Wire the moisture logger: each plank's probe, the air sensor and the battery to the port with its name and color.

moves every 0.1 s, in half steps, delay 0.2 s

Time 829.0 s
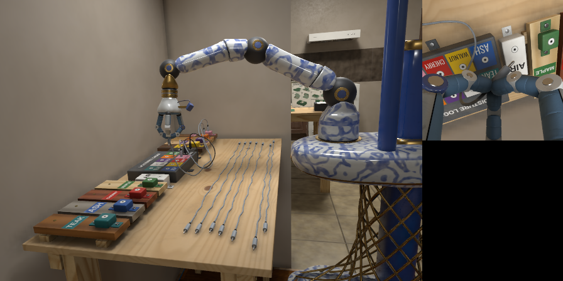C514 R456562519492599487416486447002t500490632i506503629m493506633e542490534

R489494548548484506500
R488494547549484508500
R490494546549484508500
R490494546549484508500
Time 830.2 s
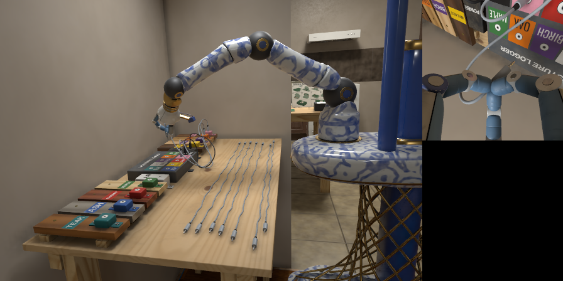C514 R448561552470569566435536433002t500491632i506503629m493507633e542488515

R489556525t500504498i499500500
R492546518m504495496
R496536512e493514511
R499520505m505495496e499502510
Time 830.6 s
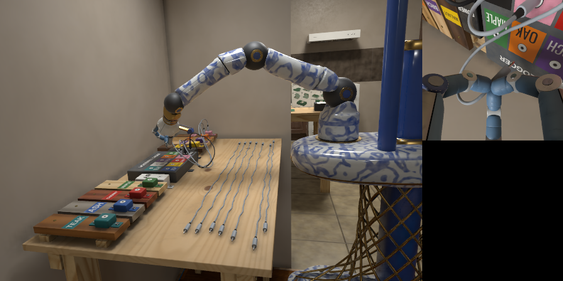C514 R445574559470567568435538434002t500491633i506503630m492507633e537497516

hold
hold
hold
hold
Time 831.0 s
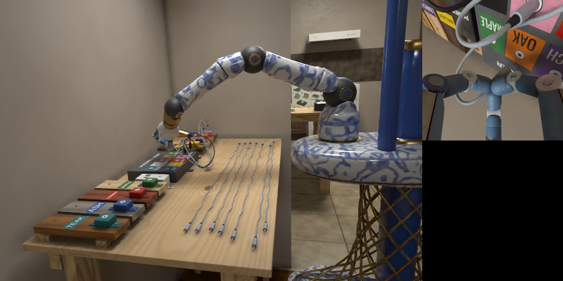C514 R445576560469567568435538434002t500491633i506504630m492506633e537498517

R504510500502502503500
R506516499504504507500
R503516501
R498514504
R496514505
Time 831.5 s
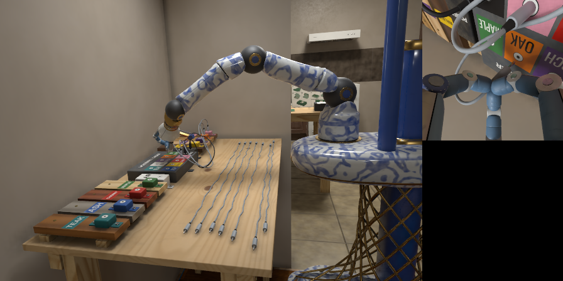C514 R446578559468565570433537435002t500491633i506504630m492506633e536499515

R495514503
R497510502
R498510501
R500510500
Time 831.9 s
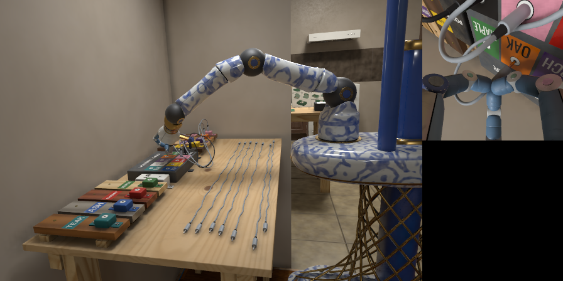C514 R445580560469564570433537436002t500491633i506504630m492506633e535501516

R502510499
Ri499500500m504496496
Ri499499500m505495496
Rt500505497i498499499m506495495
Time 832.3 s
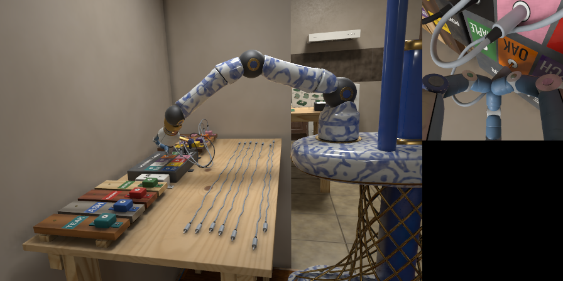C514 R445582560468564570433537436002t500491633i506504630m492506633e535502515

hold
R500506500t500507496i496497498m509493493
R500508500t500510492i491495493m513491488
R500512500t500513491i489494491m516489485
R500518500500500500500i489494491
R500522500
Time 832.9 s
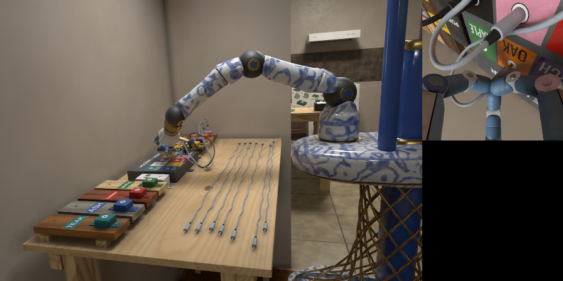C514 R445582560468564570433537436001t500491633i505503629m492506633e535502515

R499524498
R499530498
R500534500
R500534500
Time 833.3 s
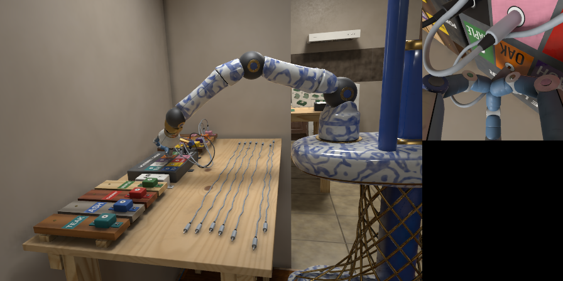C514 R445583560468564570433537436001t500491633i505503629m492506633e535503515

R498528501
R498526501
R498520501
R499512503
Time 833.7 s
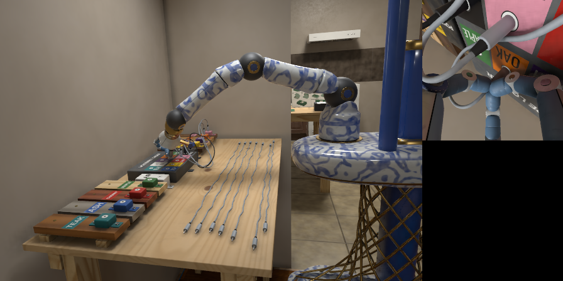C514 R445584560468563570433537436001t500490633i504502629m491506633e534504515

R499508503
R499504503
R498502501
R498502501
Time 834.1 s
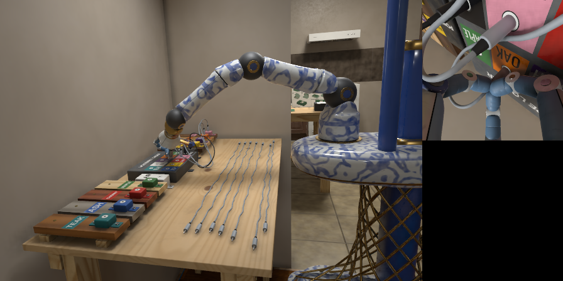C514 R445584560468564570433537436001t500491633i505503629m492506633e535504515

hold
R498502501
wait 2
Rt500511492i491494493m515490487
Rt500503496i499499498m506495493
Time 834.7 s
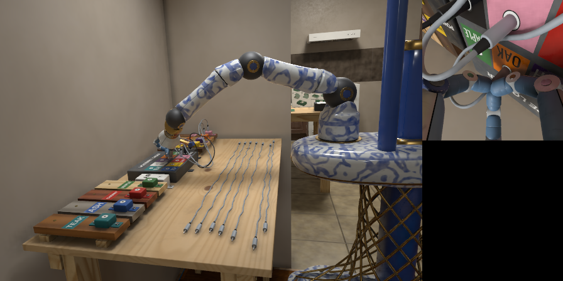C514 R445584560469564570433537436001t500491633i505503629m492506633e535503515

Rt500493499i508504502m496501498
Rt500490500i512506503m492503499
Rt500489501m490504501
Rt500494501i508505503m493503501
Rt500499500i503502501m497501500
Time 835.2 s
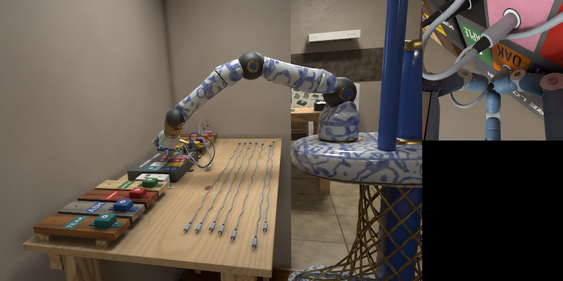C514 R445584560468564570433537436014t500484632i512507631m488508632e535503515

Ri502502501
R502498496
R506488490i503502502
R508476479i502501501
R514462468i500500501
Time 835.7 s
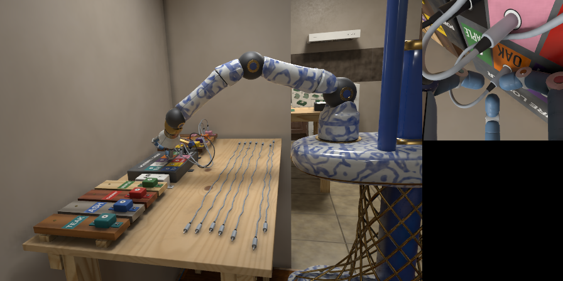C514 R445584560468564570433537436022t500481633i516509632m483510632e535503515

R519448461t500496500i503501500m497502501
R523434453m497502500
R530426452
R537426457501500497500m499501500
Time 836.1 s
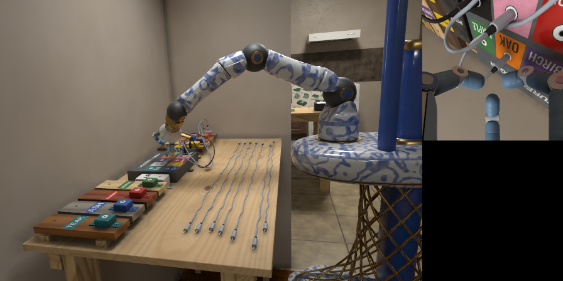C514 R448575553468564570433537435024t500480633i518510633m483510632e538495512

R554440477499500494500
R570462505497498488500
R587482532495498484500
R597498549494498482500
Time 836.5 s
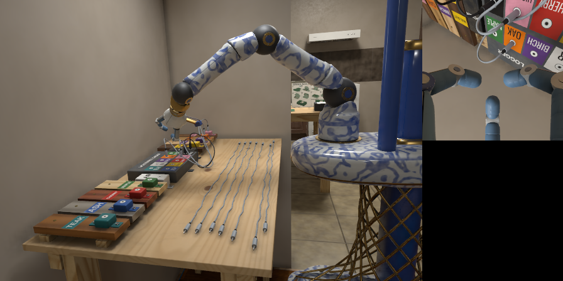C514 R456560545469565569434538435030t500477633i520511633m480511632e547482509

R605506559496498481500
R606508560496498481500
R602510565495498480500
R597512568495496480500
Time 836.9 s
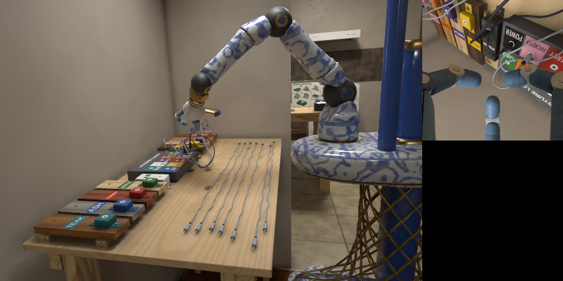C514 R477557554475570566441543432030t500477633i520511633m480512633e559468514

R589516571495496480500
R582518575493498481500
R573522580493498481500
R563524586496496481500
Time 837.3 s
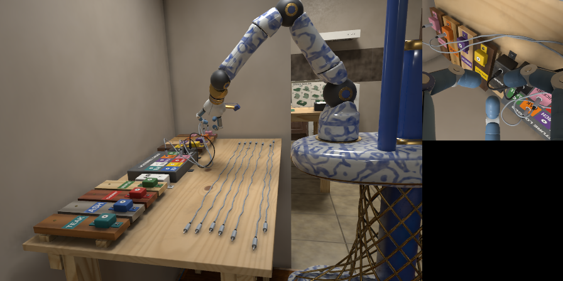C514 R498560568483575563450548428030t500477633i520511633m480512633e570460521

R553528589496496481500
R546532596494496482500
R536536604494496482500
R530538608497496483500
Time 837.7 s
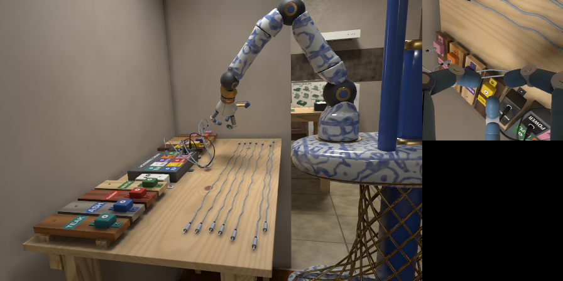C514 R513564586492580560459552425030t500477633i520511633m480512633e572459529

R526542606497496483500
R525542597495496484500
R525544585496498486500
R527546572498498489500
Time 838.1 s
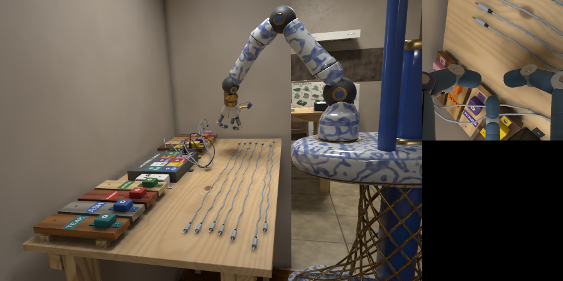C514 R520573609501583556468554422030t500477633i520511633m480512633e567465542

R528546558499496491500
R529548548499496491500
R529550541498498492500
R530552538499498494500
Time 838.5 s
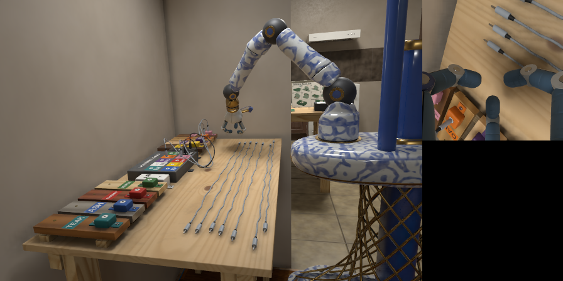C514 R526582626508584554475554420030t500477633i520511633m480512633e563473553

R527546530500498496500
R521534523500498496500
R513522513
R506510506
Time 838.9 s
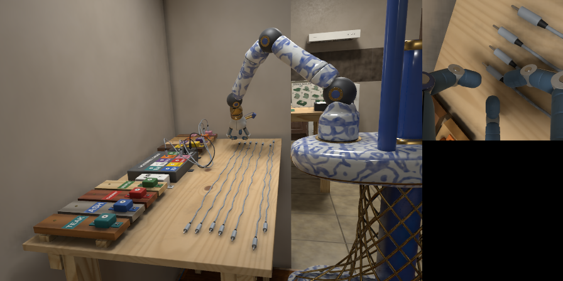C514 R533593635512584553480554419030t500477633i520511633m480512633e560482561

R501504502
hold
hold
R492514498499498498500t500501500i499500499
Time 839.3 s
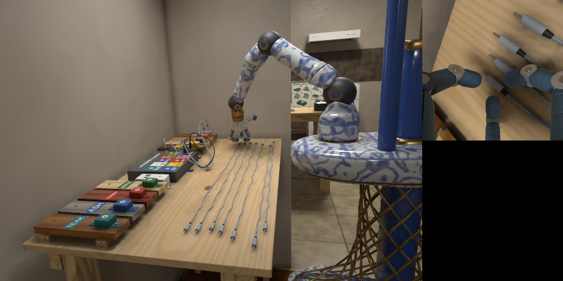C514 R534595636512584553480555419030t500477633i520511633m480512633e560482562

R482524497500496496500t500508496i490495494m509495495
R483524499500498496500t500503500i497499500m502499500
R490520499t500505497i493496496m507496496
R496518500499500498500t500513493i484491488m516490488e505502509
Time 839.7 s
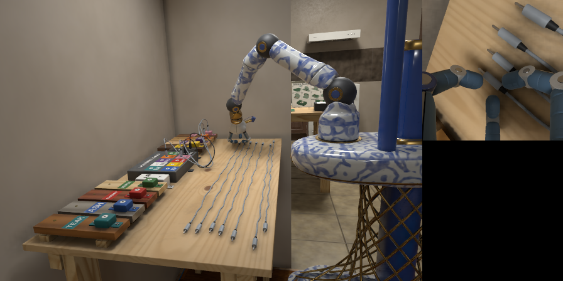C514 R532599636514584553483555418019t500482631i515509630m485509630e558486563

R500518500t500501500i498498499m502498499
R501512502t500495504i507504505m494503505
Ri511507508
Ri511508508m492506506
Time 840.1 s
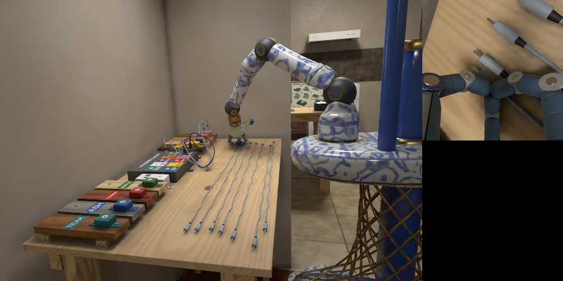C514 R531601636515584553483554418008t500485630i509504626m490505628e557488564

Ri509507508m494505504
Ri507506505m494506504
Ri506506505m494506504
Ri506506504
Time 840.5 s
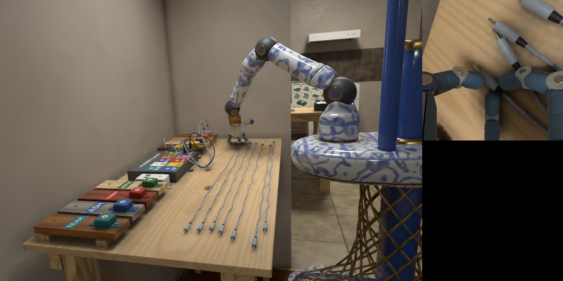C514 R531601636514584552483554418020t500481633i516508632m485507631e557488564

Rt500504500i500502502m500502502
Rt500506500i495499500m504499501
Ri495498499m504499500
Rt500505500i494498499m505499500
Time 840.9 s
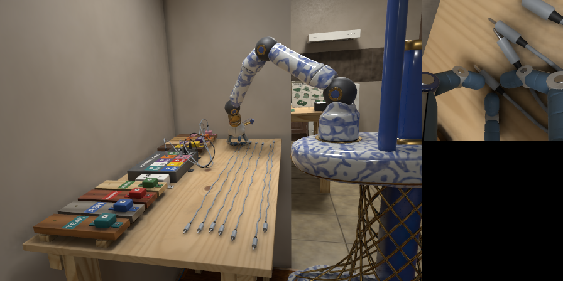C514 R531601636514584552483554418020t500483633i517508633m484508633e558488564

Rt500504500i494499500m506499500
Rt500499500i495499500m505499500
R500508500i497500500m505498500
Rt500501499i497500498m503500498
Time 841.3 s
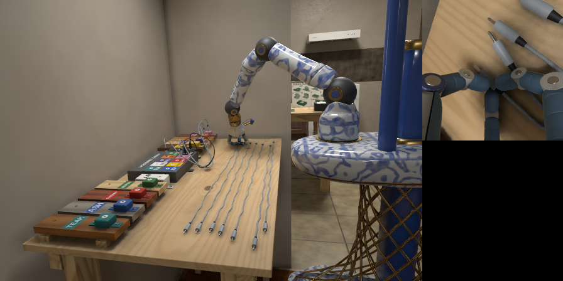C514 R531601636514584552483554418009t500488633i512505633m489505633e558488564

Rt500505498i494499496m505499496
hold
Rm505499497
Rt500503499i494498496m506498496
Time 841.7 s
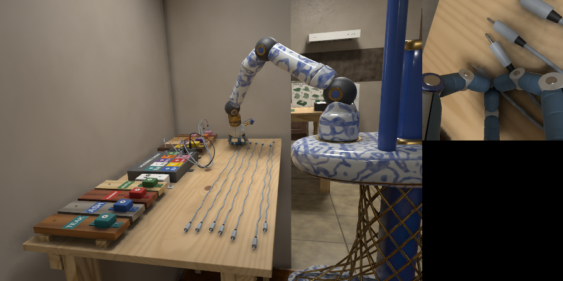C514 R531601636514584552483554418006t500490631i510505632m490504633e557488564

Ri493498496
R500502500m507498495
R500496500
R498488501
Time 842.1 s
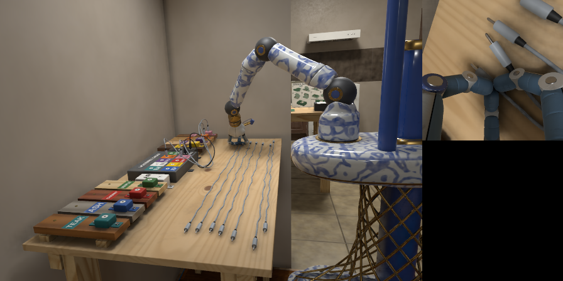C514 R531601636514584552483554418004t500492629i510504632m490504633e557488564

R500484500t500501501
R501480502
R500474500i494498496m507498496
R500468500i493497496m507497496
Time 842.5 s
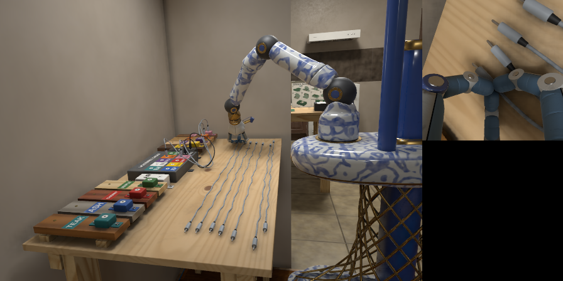C514 R531597636514584553483554418002t500493629i509504632m491504632e559485564

R502466499
R502478499t500501500
hold
hold
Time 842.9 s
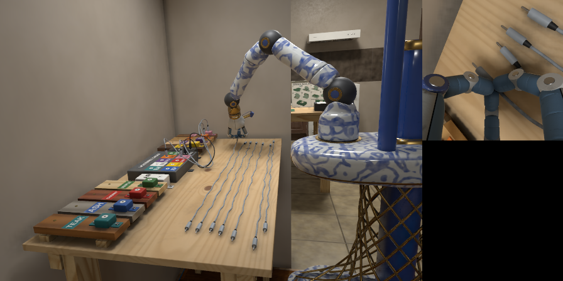C514 R531591636514584553483554418002t500493630i509504632m491504633e562482563

hold
R483490499
R465474495
R445458491
R432446487500498500500
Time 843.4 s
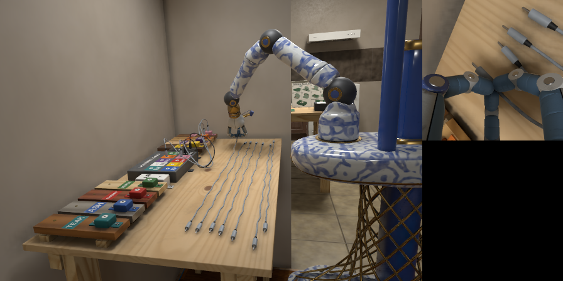C514 R530589636514584553483554418002t500493630i509504632m491504633e562481562

R424442482
R426446474
R432458452
R436468428
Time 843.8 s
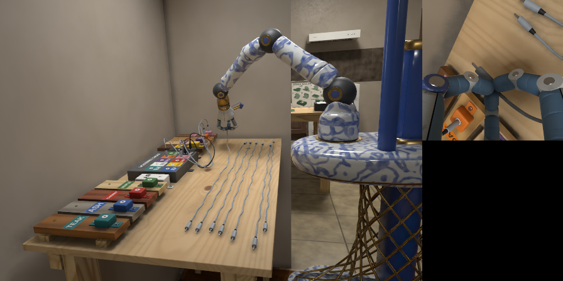C514 R514576632514584553484554418002t500493630i509504632m491504633e560481559

R439476406
R443484392
R445488388
R445486388
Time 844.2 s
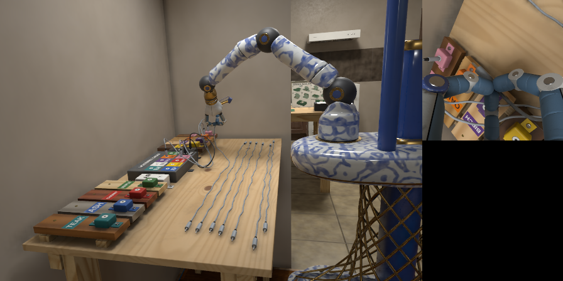C514 R501569618514584553484555418002t500493630i509504632m491504633e557480553

R445486388
R445488388
R446488395495502503500
R450488404490506506500
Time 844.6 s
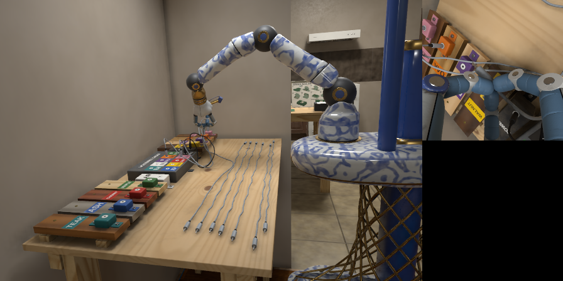C514 R489566593514584553484555418002t500493630i509504632m491504633e551480542

R454488418486510511500
R456490426480512514500
R459492436475514517500
R462492444471518522500
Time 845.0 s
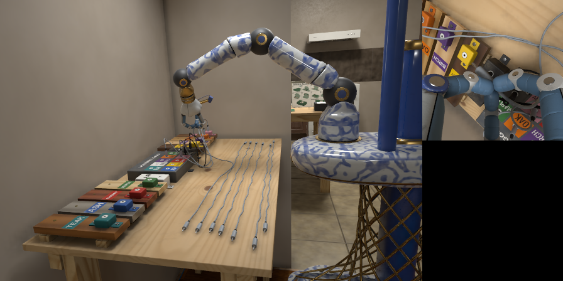C514 R478563572512587547478549416002t500493630i509504633m491504633e547483534

R463490450468520524500
R464490452466520525500
R466492455465522528500
R468494461464522529500
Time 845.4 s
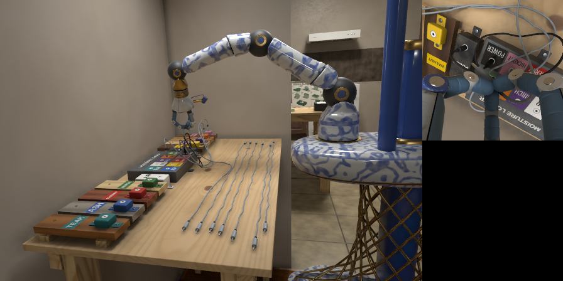C514 R468560557501597524458523412002t500493630i509504633m491504633e547484536

R468494461463522527500
R468494461461524528500
R469494460462524530500
R470494462462524530500
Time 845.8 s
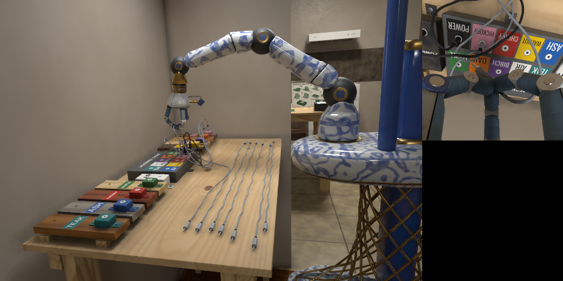C514 R461559548486599502444494417002t500493630i509504633m491504633e549482540

R470496462462524530500
R469498463464524529500
R469500463465522528500
R469506463466520525500
